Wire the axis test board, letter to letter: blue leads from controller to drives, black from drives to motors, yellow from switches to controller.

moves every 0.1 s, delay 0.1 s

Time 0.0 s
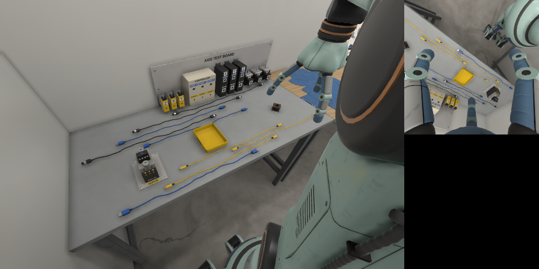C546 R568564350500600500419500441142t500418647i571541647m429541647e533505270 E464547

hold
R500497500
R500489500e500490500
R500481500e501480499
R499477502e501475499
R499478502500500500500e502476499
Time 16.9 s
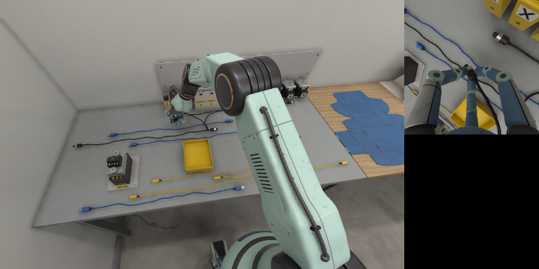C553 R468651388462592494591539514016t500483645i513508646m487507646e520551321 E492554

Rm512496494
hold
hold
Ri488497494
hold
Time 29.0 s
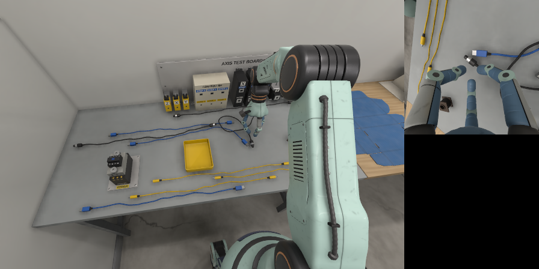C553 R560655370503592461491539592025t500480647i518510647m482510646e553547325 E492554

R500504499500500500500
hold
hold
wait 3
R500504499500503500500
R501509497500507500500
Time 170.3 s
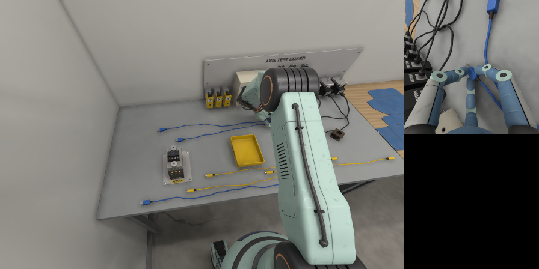C553 R594666401571570508431572492013t500487647i515505646m486505646e549563333 E492554

R501503500t500505500
R501503500t500502499i496502499m503501499
Rt500505497i490498497m509498497
Rt500507496i488497495m511496496
R501501500t500508496i488496495m512496495
R501498500t500508496i487496494m512496494
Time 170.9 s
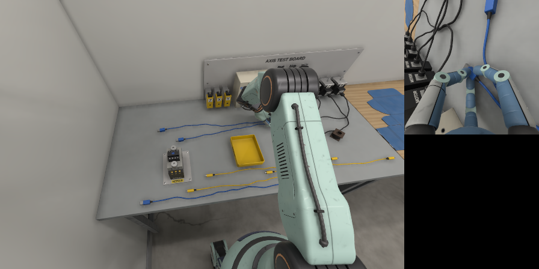C553 R594666401571569508431572492009t500490646i513504646m487504646e549563333 E492554

R500495500t500508495i486496493m513495493
R500493500t500508496i485495493m514494493
R500490500i485494492m515494492
R500487500
R500484500
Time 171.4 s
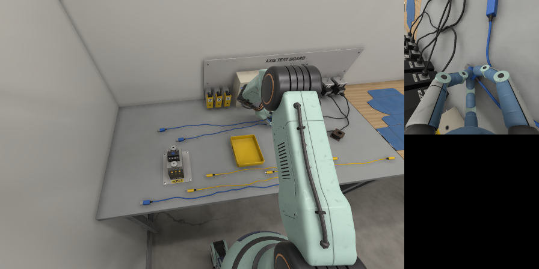C553 R594663400571570509431572492006t500494644i513504646m487505646e549559331 E492554

R500482500
R500484500
R500489500
hold
hold
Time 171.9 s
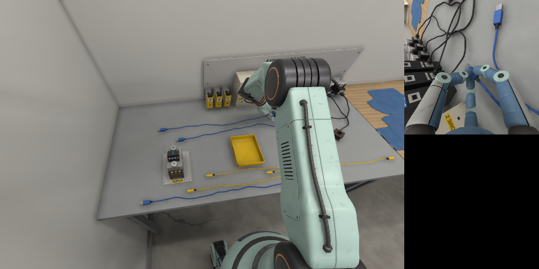C553 R594655401571570509431572492006t500494644i513504646m487505646e549555329 E492554

R500500500
hold
R501498501t500508495i482493490m517493490
R509492502t500509494i480492488m519491489
R519485504501499500500t500510494m520491488
R527480505502492502500t500509495
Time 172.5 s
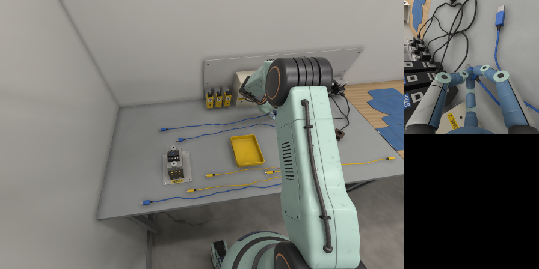C553 R597652401571570509431572492005t500495644i513504646m487505646e551553328 E492554

R530479505502483503500i479492488
R527482504501477504500
R524486503500474504500
R522488503500473503500
R522489503500474503500
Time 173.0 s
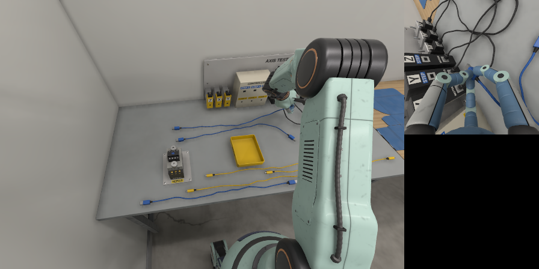C553 R611643405559573535434568468005t500495644i513504646m487505646e562538318 E492554

R524490503501474503500
R524492504502473503500
R524493505502473502500
R525493505502473502500
R525495505503474501500
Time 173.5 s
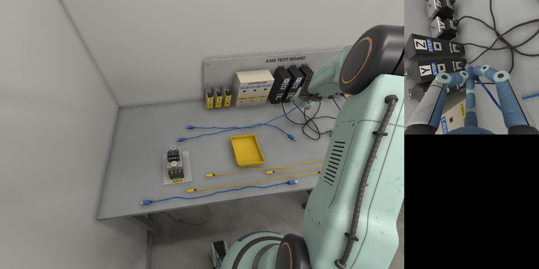C553 R623638407532574559455567441005t500495644i513504646m487504646e576534311 E492554

R526495506504473500500
R525496508505473499500
R524497510505474498500
R525498515506475496500
R524499520507478495500
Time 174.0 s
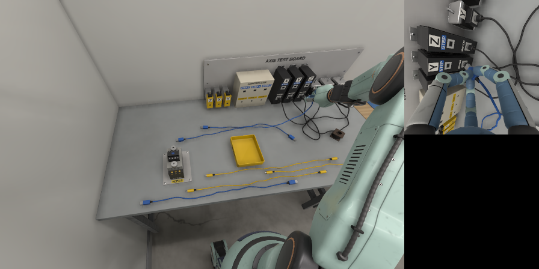C553 R636636412500569572490572431005t500495644i513504646m487504646e593544311 E492554

R518502526507484495500
R509505529506491496500
R502505527
R498504520
R498502511
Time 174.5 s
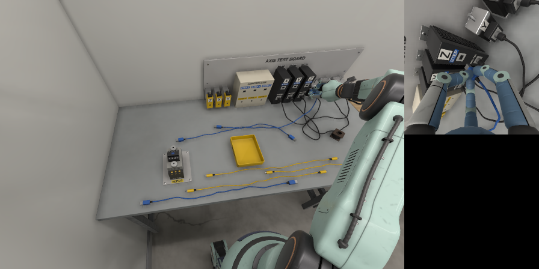C553 R642637425488563577509578438005t500495644i513504646m487504646e599560317 E492554

R500501503
hold
Rt500508496m521492488
hold
hold
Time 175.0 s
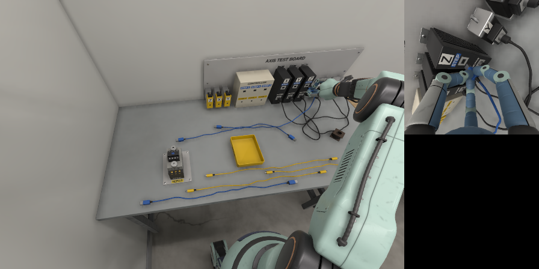C553 R642638427489563577509578438005t500495644i513504646m487505646e599561317 E492554

hold
R500500503500499499500
R499500507501498499500
R499500507
R499500505
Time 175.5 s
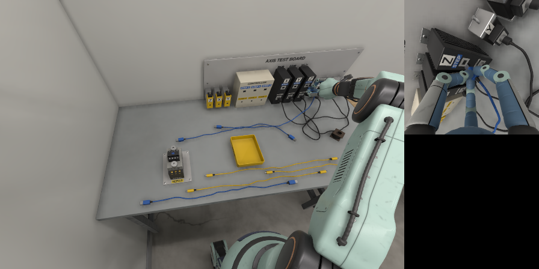C553 R641638428488562577511578439005t500495644i513504646m487505646e600563318 E492554

R499500504
R499500504
R500500504
R500500503
R499500503
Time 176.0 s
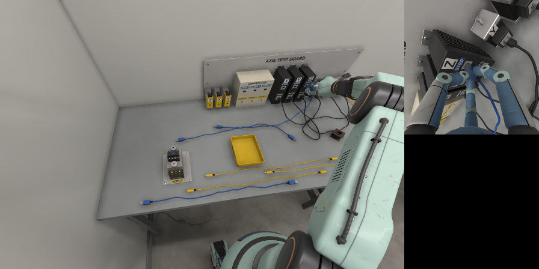C553 R641638431488562577511578439005t500495644i513504646m487505646e600564319 E492554

R499500503
hold
hold
R500500502t500510494i475490483m525490484
R500500503t500518487i465484471m534484472
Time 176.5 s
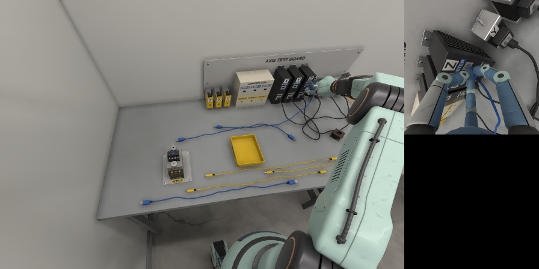C553 R641638431488562577511578439005t500496644i513505646m488505646e599565319 E492554

R499501504t500521485i463482467m537482468
R499501504t500520485m537482467
R499501505t500519486
R499501505i463483467
hold
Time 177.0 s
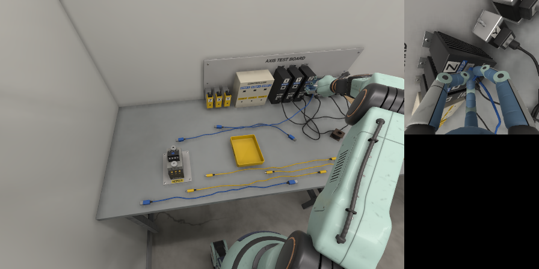C553 R641637433488562577511578439003t500497643i512504646m488505646e599566320 E492554

R499501504
hold
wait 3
R499501505
hold
R498501506t500517488i462483467
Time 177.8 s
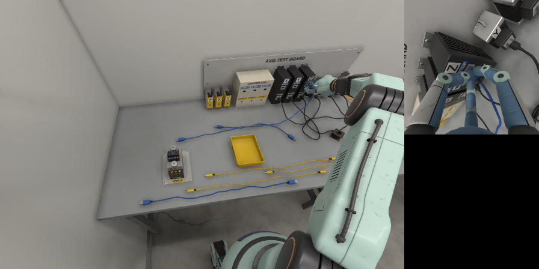C553 R641637433488562577511578439003t500498642i512505646m488505646e599567320 E492554

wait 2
Rt500513492i469486477m530486477
R499502503t500504497i488495494m512495494
R499502502t500499500i501500500m499500500
R499501501t500497500i502501500m498501500
R500501500t500495500i504502500m496502500
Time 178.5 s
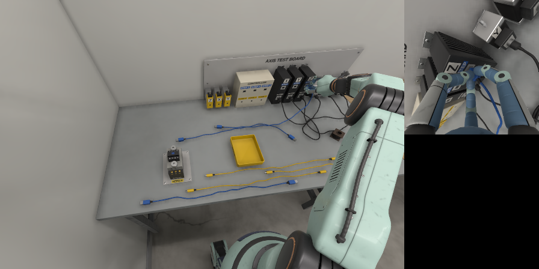C553 R641637433488562577511578439007t500497642i514506647m486506646e599566320 E492554

R500501498t500486503i505504500m495504500
Rt500486503i505505500m495505500
Rt500490503i501503500m499503500
R501500500t500495502
hold
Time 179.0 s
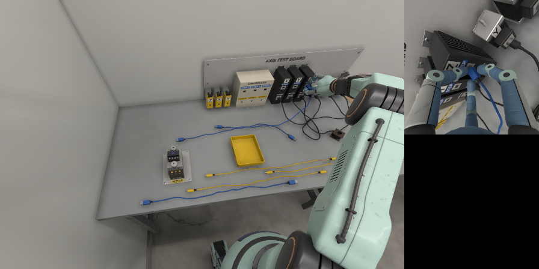C553 R641638432488562577511578439024t500482646i518510646m482510646e599566320 E492554

hold
hold
R500502497505500501500
R500504494511501502500
R501504493513501502500
R501504494513501502500
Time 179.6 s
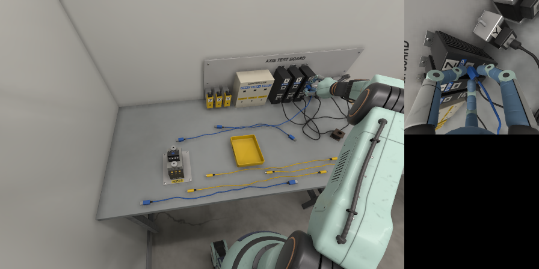C553 R641638431488553584509584447024t500481646i518510646m482510646e600564318 E492554

R501505494513501503500
R502505494513501503500
R502505494514501502500
R501504494513501502500
R500502497508500501500
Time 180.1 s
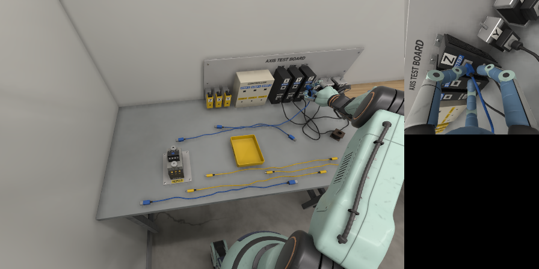C553 R642640428488531594504595470024t500481646i518510646m482510646e604568317 E492554

R500501499
hold
Rt500505500i496498500m503498500
hold
Ri496498500
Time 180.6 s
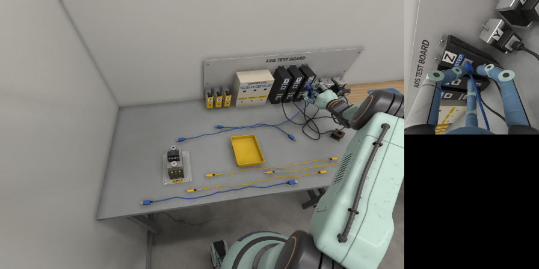C553 R642640427487526596504597474021t500483646i516509646m484509646e604569317 E492554

Rt500505500i496498500m503498500
Ri496498500m503498500
Rt500505500i496497500m503498500
Rt500499500i496497500m504498500
Ri496497500
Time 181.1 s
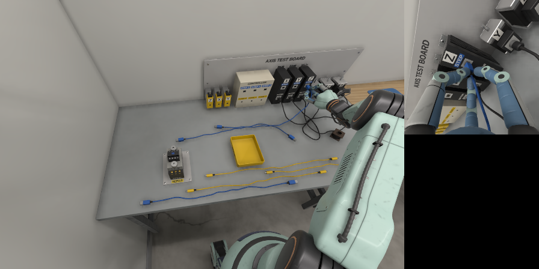C553 R642640427487526596504597474009t500489647i510506647m488507646e604569318 E492554

Ri496498500m504498501
Ri495498500m504498500
Ri496498500m504497500
Rt500508497i490494494m510494494
Rt500516492i481489486m519489486
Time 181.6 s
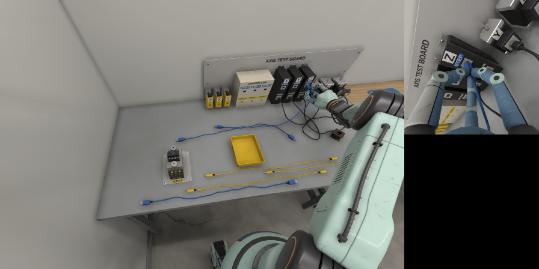C553 R642640427487526596504596474005t500487647i507503648m490505648e604569318 E492554

Rt500523487i473485477m528485478
Rt500522487i472485476m528485477
hold
hold
Rt500521487
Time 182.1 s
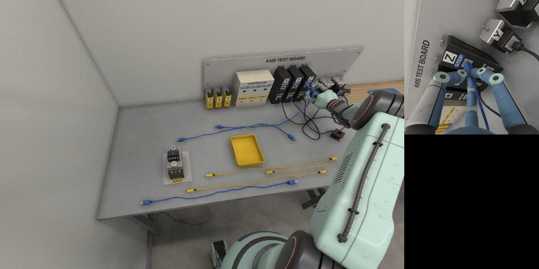C553 R642640427487526596504597474000t500491645i506503646m493505646e604569318 E492554

hold
R500500501499499500500
R501500501499498500500
R501500503
R499500504
R498500506
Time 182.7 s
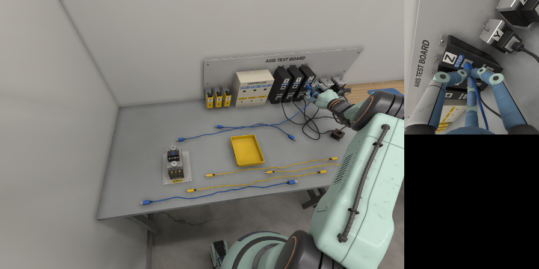C553 R642640428486527595504596474000t500491645i506503646m493505646e604570318 E492554

R498500508
R498500509
R497500510
R497500510
R497500510
